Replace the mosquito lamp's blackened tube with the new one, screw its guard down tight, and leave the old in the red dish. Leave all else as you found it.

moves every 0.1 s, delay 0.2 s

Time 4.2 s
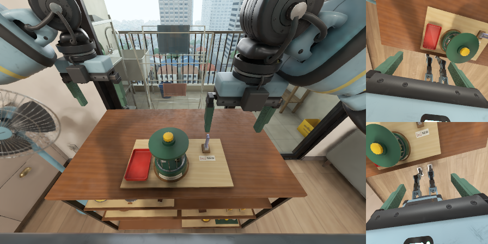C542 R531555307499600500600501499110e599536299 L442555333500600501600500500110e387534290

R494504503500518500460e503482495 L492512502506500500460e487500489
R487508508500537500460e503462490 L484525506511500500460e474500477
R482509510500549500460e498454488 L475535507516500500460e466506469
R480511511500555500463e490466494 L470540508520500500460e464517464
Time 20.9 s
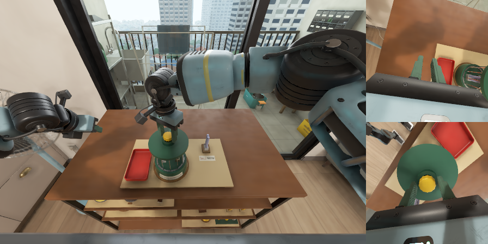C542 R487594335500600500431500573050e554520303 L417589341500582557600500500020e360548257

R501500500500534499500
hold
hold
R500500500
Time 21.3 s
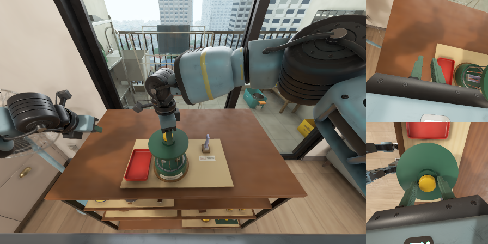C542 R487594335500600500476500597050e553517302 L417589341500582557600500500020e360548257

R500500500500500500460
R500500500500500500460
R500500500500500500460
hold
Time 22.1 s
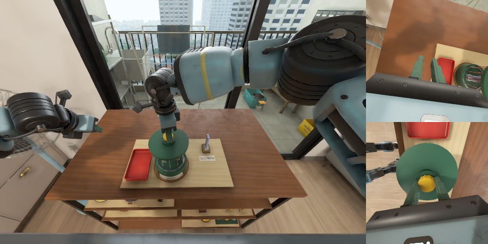C542 R487594335500600500463500593035e554518302 L418589341500582557600500500020e360548256

R500500500500442501500
R500499500500441501500e504508503
R500499500500441501500
R500499500500442501500
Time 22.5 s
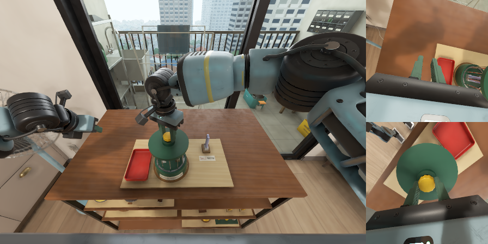C542 R487594335500600500405500532035e556522304 L417589341500582557600500500020e360548256

R500499500499442501500
R500499500499442501500
R500499500499442501500
R500499500499442501500
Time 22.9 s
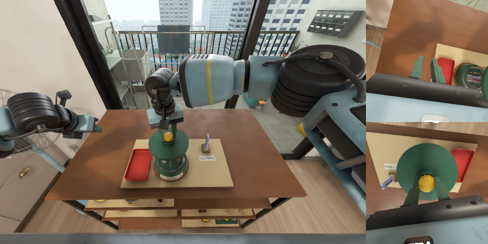C542 R487594335501600500415501448035e557527306 L417589341500582557600500500020e360548257

R500499500499441501500e503506502
R500499500499442501500
R500499500499443501500
R500499500498442501500
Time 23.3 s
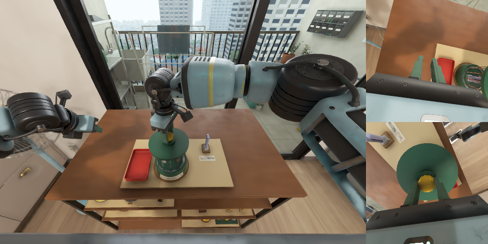C542 R487594334501600501485501401035e558529306 L418589341500582557600500500020e360549256

R499499500498442500500
R499499500499442500500
R500500500499442500500e500503500
R500500500499441500500
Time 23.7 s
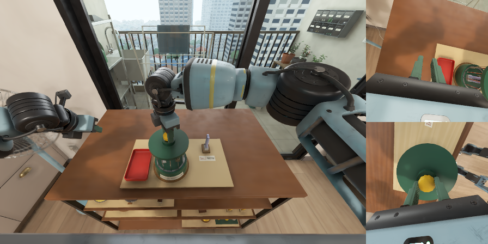C542 R487594335500600501566500424035e559533307 L417589341500582557600500500020e360548256

R500499500499442500500
R499499500499442500500
R499499500500442500500
R499499500500441500500
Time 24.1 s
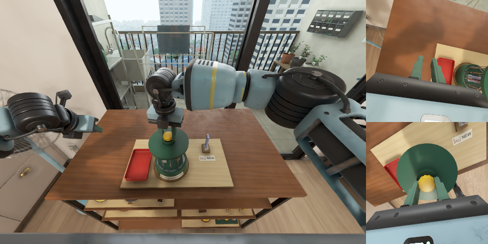C542 R487594335500600500600500502035e559535307 L417590341500582557600500500020e360549257

R499499500500445500500
R499499500500466500500
R499499500500488500500
hold
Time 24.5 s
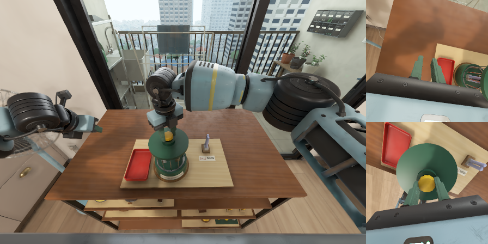C542 R487594335500600500574500568035e559537308 L417589341500582557600500500020e360549257

hold
R499499500500500500515
hold
hold
hold
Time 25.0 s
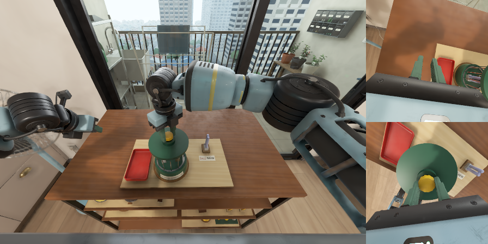C542 R487594335500600500572501569047e559537308 L417589341500582557600500500020e360548257

R500500499500504500500
R500500499500524500500
R500500500500546499500e499493499
R500500500500556499500
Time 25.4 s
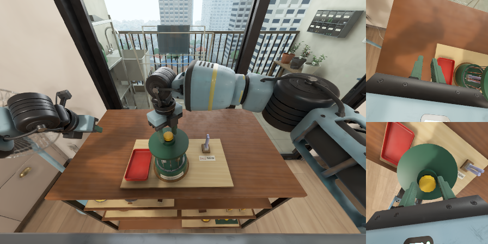C542 R487594335500600500577501564050e559537308 L417590341500582557600500500020e360549257

R500500500500558500500
R500500500500558500500
R500500500500558499500
R500500500500558499500
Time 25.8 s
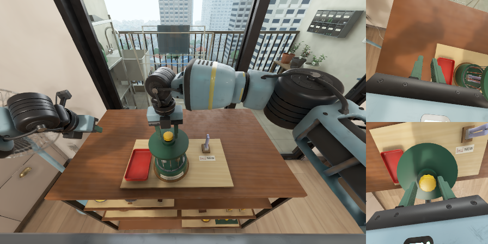C542 R487594335500600500599500486050e559535307 L418589341500582557600500500020e360549257

R500500500500558500500
R500500500500558500500e500491498
R500500500500558499500
R500500500501558499500
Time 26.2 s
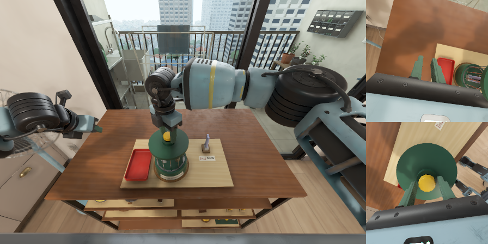C542 R487594335500600500553500415050e559532307 L418589341500582557600500500020e360548257

R500501500500559500500
R501500500500558500500
R501500500500558500500
R500500500500558499500
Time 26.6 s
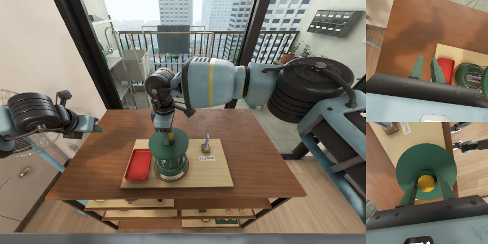C542 R487594335500600500469500405050e558529306 L417590341500582557600500500020e361549257

R500499500500558499500e496489497
R499499500500558499500
R500500500500558499500
R500501500501558500500
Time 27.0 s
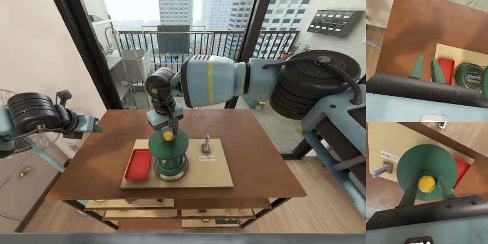C542 R487594335500600500408500462050e557525305 L417590341500582557600500500020e360548257

R500500500501558500500
R500500500500559499500
R500500500500558499500
R500500500500558500500e494486495
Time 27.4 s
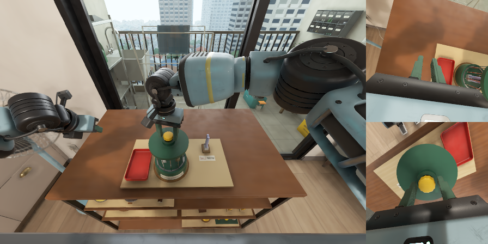C542 R487594335500600500411500546050e555522304 L417590341500582557600500500020e360549257

R501500500500554500500
R501500500500534500500
R500499500500512500500
hold
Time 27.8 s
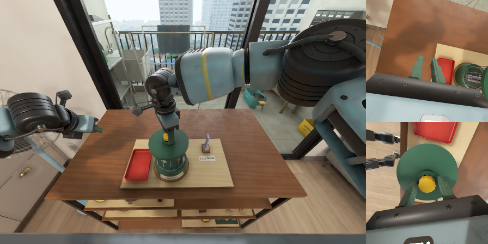C542 R487594335500600500472500596050e553517302 L417589341500582557600500500020e360548257

hold
R500500500500500500460
R500500500500500500460
R500500500500500500460
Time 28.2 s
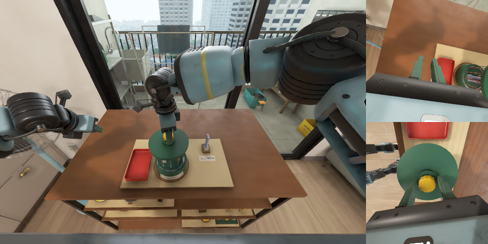C542 R487593335500600500476500597048e553517302 L417589341500582557600500500020e360548256

R500500500500500500463
R500500500500496500500
R500500500500476500500
R500500500500454500500
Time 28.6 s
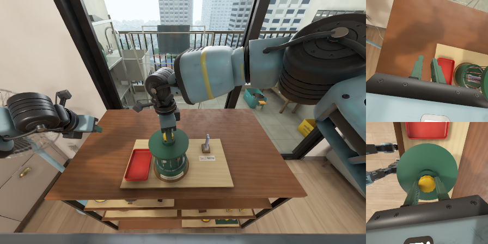C542 R487593335500600500476500597035e553517302 L417589341500582557600500500020e360548257

R500500500500444500500
R500500500500442501500
R500500500500442501500
R499500500499442501500
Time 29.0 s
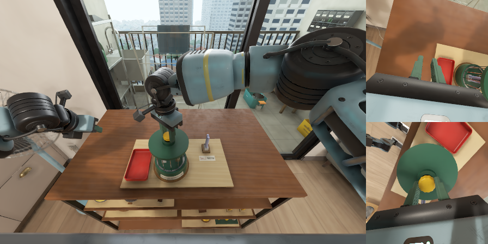C542 R487593335500600500414500552035e556521304 L417589341500582557600500500020e360548257

R499500500499442501500
R499500500500441501500
R499500500500442501500e503506502
R499500500500442501500
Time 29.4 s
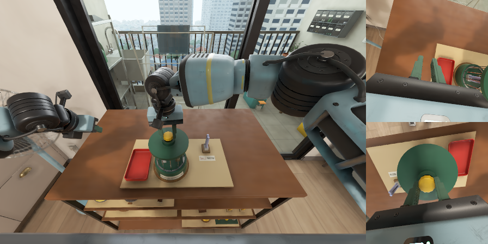C542 R487593335501600500406501467035e557526305 L417589341500582557600500500020e360548257

R499500500499441501500
R499499500499442501500
R499499499499442502500
R499499499499442501500
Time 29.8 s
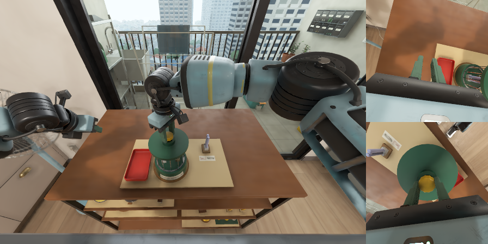C542 R487593335501600501464501407035e558529306 L417589340500582557600500500020e360548256

R499499499498442501500e501505501
R499499499498442501500
R499499500498442500500
R500499500499442500500
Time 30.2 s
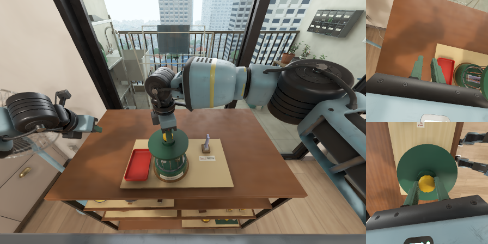C542 R487593334500600501538501408035e559531307 L417589340500582557600500500020e360548256

R500499499499441500500
R500499499499442500500
R500499500499442499500
R500499500500442499500e498501500
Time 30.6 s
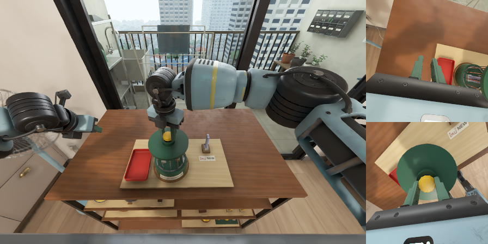C542 R487593334499600500598501481035e559535307 L417589340500582557600500500020e360548256

R500499500500442500500
R500499499500446500500
R500499499500466500500
hold
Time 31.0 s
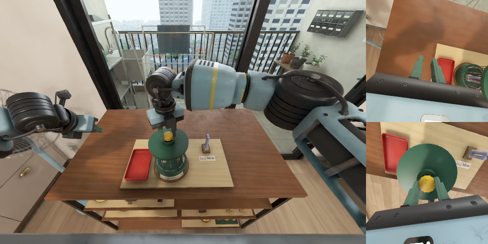C542 R487593334500600500579500561035e559537307 L417589340500582557600500500020e360548256

R500499500500498500500
hold
hold
R500500500
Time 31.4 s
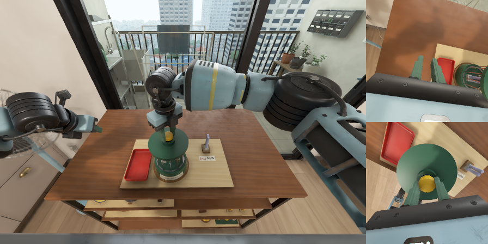C542 R487593335500600500572500569035e559537308 L417589341500582557600500500020e360548256

hold
hold
hold
R500500500500500500515
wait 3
R500500500500502500500
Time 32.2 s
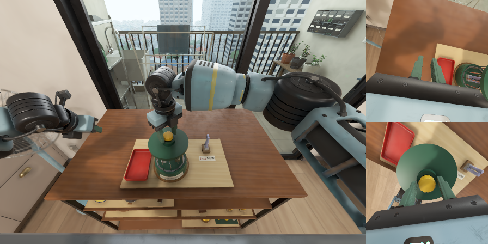C542 R487593335500600500572500569050e559537308 L417589340500582557600500500020e360548256

R500500500500519500500
R500499499500540499500
R500499499500553499500
R500500500500557500500
R500500500500558500500
